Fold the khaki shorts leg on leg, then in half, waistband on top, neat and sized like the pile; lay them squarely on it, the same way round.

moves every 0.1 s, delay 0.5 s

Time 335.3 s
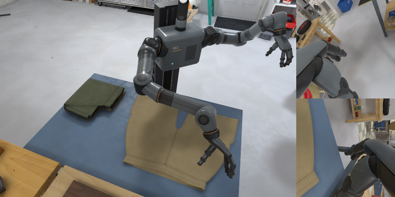C544 R569697345474585455593510465096t517487622i529606623m506607625r482607621e497660438 L688661496500600500463500593096t517513622i529394623m506393625r482393621e669674584

R494502499510510491500
R497501500506506495500
R499499500502503498500
hold
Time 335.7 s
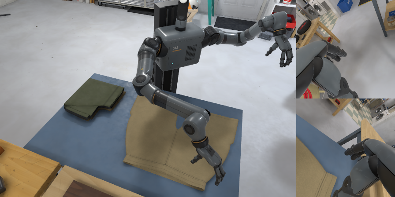C544 R562700346493599492575500434096t517487622i529606623m506607625r482607621e497662438 L688661496500600500463500593096t517513622i529394623m506393625r482393621e669674584

hold
R500500500500500500500
Lm500501500r500501500
Rt500506502i499494501m500494500r501494500 L498501498500502500500t500495502i499506501m500506500r501506500
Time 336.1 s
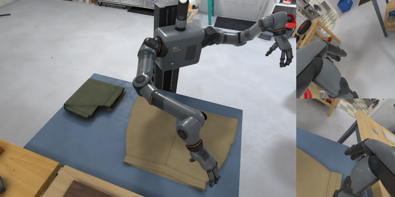C544 R561700346500600500569500428096t517487622i529606623m506607625r482607621e497662438 L688661496500600500463500593096t517513622i529394623m506393625r482393621e669674584

R500501500t500511502i499489501m500488500r501488500 L495503495500505500500t500489502i499511501m500512500r501512500
R499502500500499500500t500512501i499489501m500488500r501488500 L492504493500507500500i499511501m500512500r501512500
R499502500t500511500i499488500m500488500r501489500 L491504492500508500500t500489500i499512500m500512500r501512500
R500502500500499500500t500510500i499488500m500488500r501488500 L490503491500509500500t500490500i499512500m500512500r501512500
R500502500t500512500i499489500m500488500r501488500 L490502490500510500500t500490500i499511500m500512500r501512500
R499502500t500506500i500499500m500499500r501494500 L489502489500511500500t500489500i500504500m500505500r500505500
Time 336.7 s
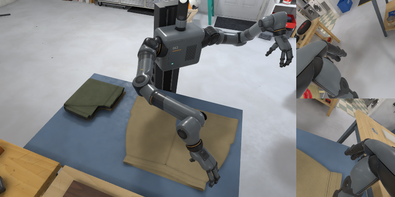C544 R561700346500600500569500428096t517490623i529602625m506604625r482603621e497662438 L688661495500600500465500594096t517510623i529398625m506397625r482397621e670674583

R499502500500499500500t501519499i499492500m500496500r500496500 L489501489500512500500t500497500i500505500m500505500r500505500
R499502500t500502500i500496500m500496500r500497500 L488501488500512500500t500498500
R500503500500499500500t499501500m500495500 L487501487499512500500t500497500
R500503500500499500500m500497500 L487502487499513501500t500492500i500503500m500502500
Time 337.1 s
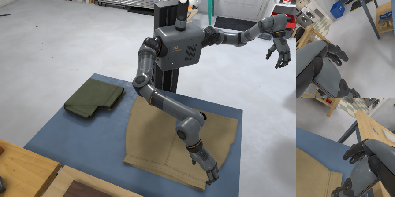C544 R561701346500600500570500429062t517507624i527584625m506586625r484585621e497662438 L683663491500600500479500598063t517495624i527416625m506415625r484415621e670674582

R499503500500499500500 L486502487500514501500t500499500i500500499m500501500
R499503500500499500500 L485502486500514500500t500496500i500503500m500502500
R499503500500499500500 L485502485500515500500t500502500i500499500m500499500
R499503500500498500500 L485503485499515500500m500499500
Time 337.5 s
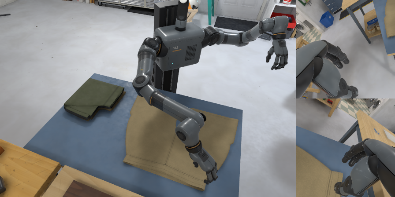C544 R560702346500600500571500429048t517516624i527579625m506582625r484581621e497663438 L679663486500600500495500600054t517490624i527420625m506419625r484419621e672672579

R500503500 L484504485499515500500m500499500
R500504500500499500500 L484505484500516500500
R499504500500499500500 L484507484500517500500
R499504500500499500500 L483508483500517500500
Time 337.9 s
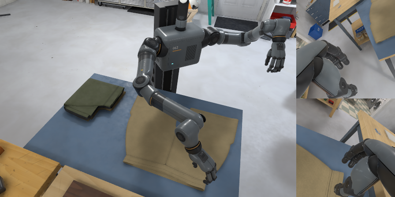C544 R560703346500600500572500431050t516513624i527580625m506580625r484580621e497663438 L673664480500600500516500599047t517485624i526422624m506421625r484420621e674669574

R499503500500499500500 L482509483499516501500
R499503500500499500500 L482510483499516501500
R499503500500498500500 L483512483500517500500
R500504500 L483513483500517500500
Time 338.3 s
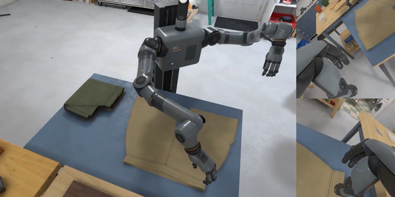C544 R560705346500600500574500432050t516513624i527580625m506580625r484580621e498664438 L665667473500600500542500591050t517487624i527421625m506420625r484420621e676666569

R500504500500499500500 L483514483499517500500
R499504500500499500500 L483516483499517500500
R499503500500498500500 L482517483500517501500
R500503500 L482518483500517501500
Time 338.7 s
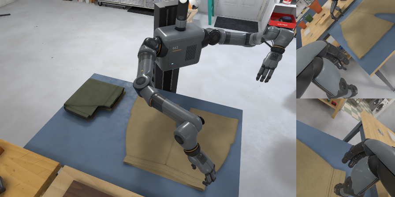C544 R560707346500600500575500434050t516513624i527580625m506580625r484580621e498664438 L657671465500600500564500577050t517487624i527421625m506420625r484420621e678665560

R500503500500499500500 L483519483500516500500
R499503500500499500500 L484520484499516500500
R499503500500499500500 L484521485499516500500
R500503500500498500500 L484521485500516500500
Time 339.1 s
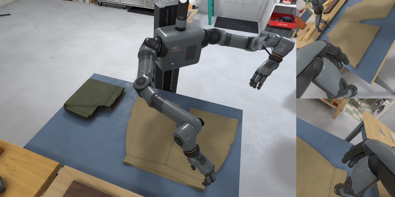C544 R559708346500600500576500435050t516513624i527580625m506580625r484580621e498665438 L651677459500600500579500561050t517487624i527421625m506420625r484420621e677669549

R500503500 L484522485500515500500
R499503500 L485522485500514500500
R499503500500499500500 L485521486499514500500
R499502500 L485520486499514500500
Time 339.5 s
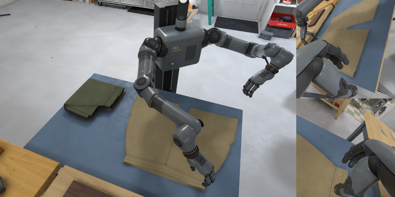C544 R559710346500600500577500436050t516513624i527580625m506580625r484580621e499665438 L643686452499600500592501539050t517487624i527421625m506420625r484420621e675674537

R499502500500499500500 L486520487500513500500
R500503500 L487519487500512500500
R500503500501499500500 L488518488500512500500
L488517489499512500500
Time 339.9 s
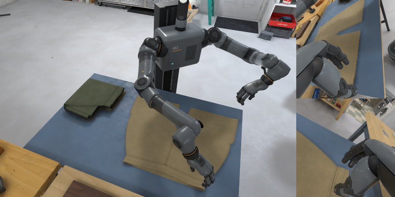C544 R559711346500600500578500438050t516513624i527580625m506580625r484580621e499666438 L637695445499600501598500517050t517487624i527421625m506420625r484420621e670677527

R500501500500499500500 L489516490499511499500
R500502500 L490514491500510499500
R499502500500499500500 L490511491500509500500
R499502500 L491510491500508500500
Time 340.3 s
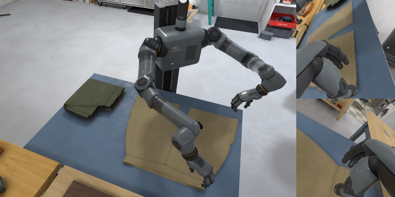C544 R559712345500600500579500439050t516513624i527580625m506580625r484580621e500666438 L631704439499600501600501498050t517487624i527421625m506420625r484420621e665680518

R500501500500499500500 L492509492499508500500
L494505495499506500500
hold
R500500501 L499500500
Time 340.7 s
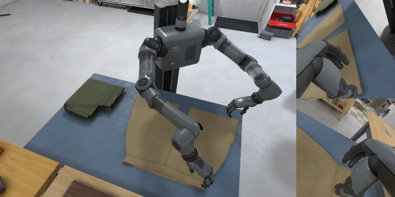C544 R559713345500600500580500440050t516513624i527580625m506580625r484580621e501666438 L626711435500600500598500481050t517487624i527421625m506420625r484420621e660680511

hold
hold
hold
hold
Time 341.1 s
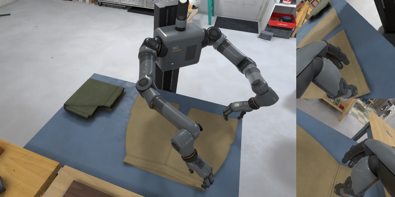C544 R559714345500600500581500441050t516513624i527580625m506580625r484580621e501666438 L623714432500600500596500472050t517487624i527421625m506420625r484420621e657680507

R499499500
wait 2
R500501500
R500504500 L500503500
R500507500 L500507500
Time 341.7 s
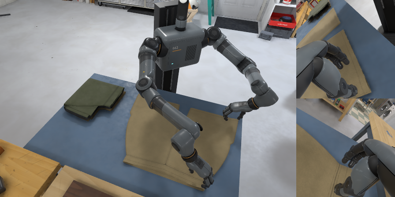C544 R559714345500600500581500441050t516513624i527580625m506580625r484580621e501666438 L623714432500600500596500472050t517487624i527421625m506420625r484420621e657680507

R499508500 L499509500
R499508500 L499509500
R499508500 L499508501
R500508500 L500507501
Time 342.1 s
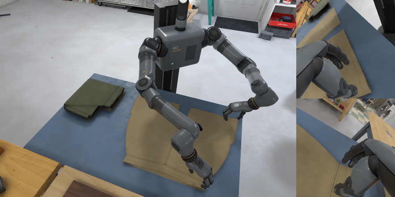C544 R558714345500600500581500441050t516513624i527580625m506580625r484580621e501666438 L623714432500600500596500472050t517487624i527421625m506420625r484420621e657680507

R500505500499500500500 L500505500
L500502500
hold
hold
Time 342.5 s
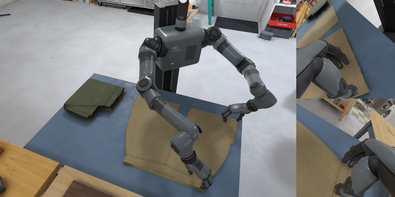C544 R558718345500600500581500441050t516513624i527580625m506580625r484580621e502668439 L623718432500600500596500472050t517487624i527421625m506420625r484420621e657682508

hold
R500501500 L500501500
R500503500 L500503500
R500504500 L500504500
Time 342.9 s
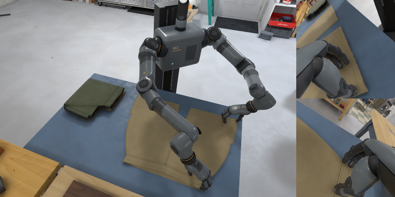C544 R558719345500600500581500441050t516513624i527580625m506580625r484580621e502668439 L623719432500600500596500472050t517487624i527421625m506420625r484420621e657682508

R500503500 L500503500
R500503501 L500503500
R500503501 L500503501
R500503500 L499503501
R500503500 L500503500
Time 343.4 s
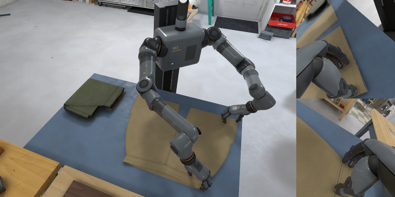C544 R558721345500600500581500441050t516513624i527580625m506580625r484580621e502669439 L623720432500600500596500472050t517487624i527421625m506420625r484420621e656683508

R500503500 L500504500
R500504500t501500500 Li500499500
hold
Ri500501500 Lt500499499
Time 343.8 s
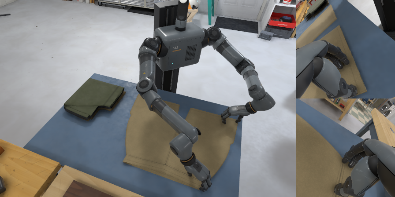C544 R558721345500600499581500441050t516513624i527580625m506580625r484580621e502669439 L623721432500600500596500472050t517487624i527421625m506420625r484420621e656683508

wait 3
Li500498501
L500504499501499500500t500500501
R500504500t501500499 L501504499501499501500
R500505500 L500504500501500501500
L500504500t500501500i500498500
R500505500
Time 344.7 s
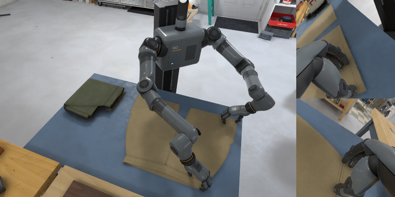C544 R558722345500600499581499441050t517513624i527580625m506580624r484580621e502669439 L622722432499600499596500472049t517486623i526421625m506420624r484420621e656683508

Ri500501499
Rt501501501
Lt500501500
R500505500
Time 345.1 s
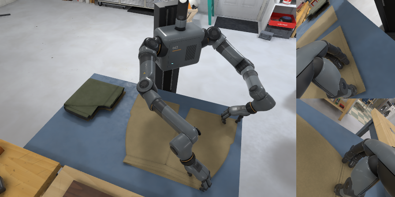C544 R558722345500600499581499441050t517513623i527580625m506580624r484580621e502669439 L622722432498600500596502472050t517486624i527420625m506420625r484420621e656683508

Ri500500501m500501501 Li500498499
Rt500503500i500498501m500498500r500497500 Lt500498500i500502499m500502500r500503500
R499506500t500505500i500495501m500495500r500495500 L499504500t500495500i500505500m500505500r500505500
R498506501r500495500 L498504500
R497506502i500495500m500495500r500495500 L497504500i500504500m500505500r500505500
R496506502t500505500i499494500m500495500r500495500 L497504500t500496500i500505500m500505500r500505500
Rr500495500 L497505500t500496500i500505500m500505500r500505500
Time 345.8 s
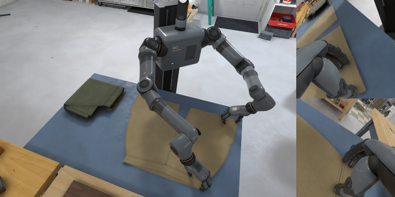C544 R558722345500600499581499441050t517514624i527580625m506580624r484580621e502669439 L622722432498600500596502472050t517486624i527420624m506420624r484420621e656683508

R497506501t501504500i499494500m500496500r500495500 L497505500t500496500m500505500r500505500
R496506502t501504500i499494500m500496500r500495500 L497504501t501495500i500505500m500505500r500505500
R495506502t501505500i499494499m500496500r500495500 L497504500t501495500i500505500m500505500r500505500
R495506501t500504500i499493499m500496500r500495500 L497505500t501495500i500505500m500505500r500505500
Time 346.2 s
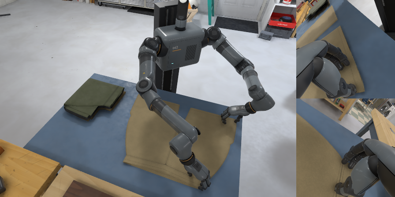C544 R557722346500600499581499441041t516517624i526575625m506574624r485573621e500670439 L621722433499600500596501472041t516483624i526426624m506426624r485427621e656684508

R496506502t500504500m500496500r500495500 L497504500t500495500i500505500m500505500r500505500
R496506502t500504500i500496500m500496500r500494500 L497504501t500495500i500505500m500505500r500505500
R496506501t500504500i500496500m500496500r500494500 L497505500t500494500i500505500m500505500r500505500
R496506501t500503500i500496500m500496500r501494500 L497505500t501494500i500505500m500505500r500505500
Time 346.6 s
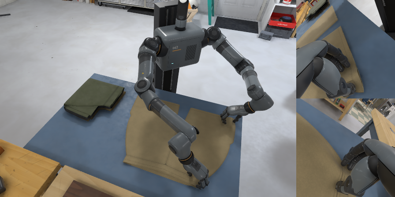C544 R557722347500600499581499441032t516521623i526569625m506570624r486568621e498671440 L620722433499600500596501472033t516480624i526431625m506430625r486432621e656684508

R497506501t500503500i500495500m500496500r501494500 L497505500t501494500i500505500m500505500r500505500
Rt500503500i500495500m500496500r501494500 Lt501494500i500505500m500505500r500505500
R498506500t500503501i500495500m500496501r501494500 L500505500t500494500i500505500m500505500r500506500
R499507500t500503501i500495500m500496501r501494499 Lt500494500i499505500m500505500r501506500
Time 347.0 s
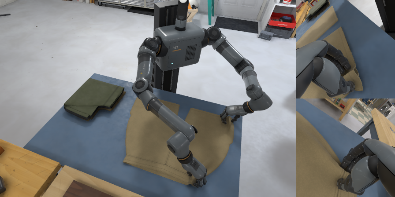C544 R555722348500600499581499441021t517527623i525564624m506565624r486561621e496671440 L619722433498600500596502472023t516476624i525437625m506436625r486438621e656684508

Rt500504500i499494500m500496500r501494499 L501505500t500493500i499506500m500506500r501506500
Rt500506500i499494500m500495500 Lt501492500i499506500m500506500r500505500
R499507499t500507499i499493499m500495500 Lt501496499i499507499m500506500
Rt500506499i499492498m500495500 L502505500i500503499m500507499
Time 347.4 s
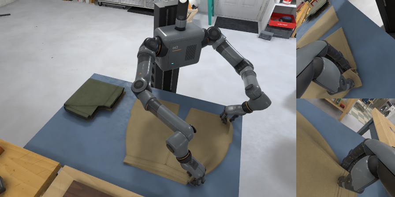C544 R554722348500600499581499441011t517531623i525559625m506559624r487553622e495671440 L618721433498600500596502472011t517470624i524443625m506442625r487445621e656685508

R500507499t500502499i500494499m500495500 Lt502478493i499512496m500506497
Ri500497499m500494499 L502505499t505463485i498519492m500509494
Rt501512497i500494498m500497499 Lt507452476i498524487m500512492
Rt503528490i499486494m500494496
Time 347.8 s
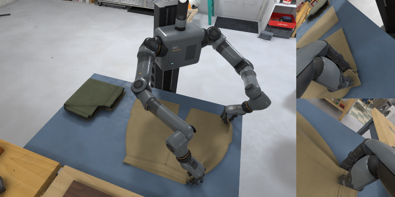C544 R554721348500600499581499441005t516533625i524554626m506554625r487548621e495671440 L618721433498600500596502472005t516469625i524447626m506447626r487452621e656685508

Rt506542481i498479490m500490494
Rt507546477i498477488m500488493
R499506499 L500506500
R499503499501500500500i498476487 L500500500501500499500
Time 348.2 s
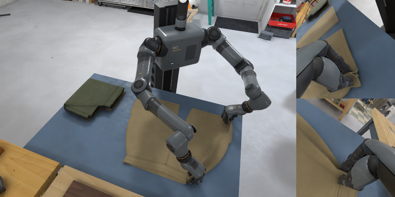C544 R555721348500600499581499441004t516531625i524551625m506551625r487548621e495671440 L618721433498600500596502472001t516467625i524451624m506449625r487452621e656684508

R499499499502500500500 L500493500501501498500
R499496499502499500500t507544477 L499487500
R499492500 L498481500
R498489501500499500500m500486493 L498479501
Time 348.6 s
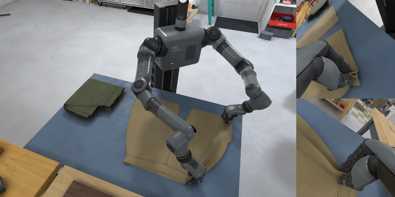C544 R555721348500600499581499441001t516533624i524551625m506552625r487548621e495671440 L618721433498600500596501472000t515465624i524450625m506448625r487452621e656684508

R498488501499499500500 L497479502e505488498
R498489500500498500500 L496480502500501500500e508482498
R497489501i498473486 L496479501e506484498
R497489501500499500500 L495479502
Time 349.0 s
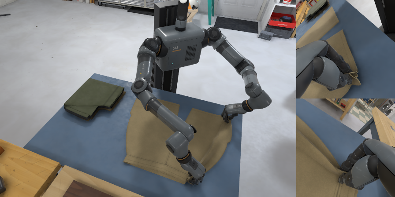C544 R554720348500600501581501442001t516535624i524552625m506553625r487548621e495670440 L617716433500600501596500471000t515464624i524450625m506448625r487452621e656683507

R496489501499498500500 L493478503
R495488502 L492477503e503487497
R494487502500499500500 L490477504500501500500e505483498
R494488502501499500500 L489477505e504484498
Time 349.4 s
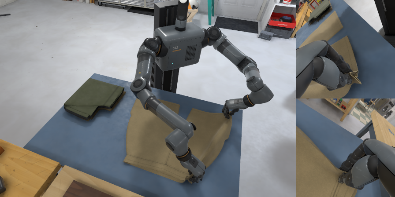C544 R553715348500600501582501443001t516535624i524552625m506553626r487548621e494668440 L616707434500600501596500471000t514464624i524450625m506448625r487452621e659677506

R494488502500498499500 L489477505e502487497
R493488503500498499500 L487477505e499491495
R491489503500498500500 L485477506500501501500
R491488503500498500500 L483477506
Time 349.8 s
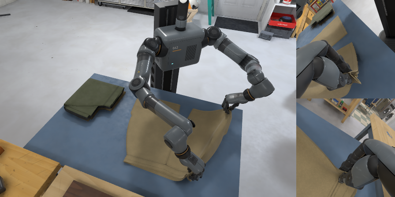C544 R551710349500600500584500445001t516535624i524552625m506553625r487548621e491667440 L612697435501600501595500470000t514463624i524450625m506448625r487452621e660671505

R491488504500498500500 L483478507
R490489505500498500500 L481479508
R488489504500498499500 L479479508500501500500
R487489504500498499500 L478479508
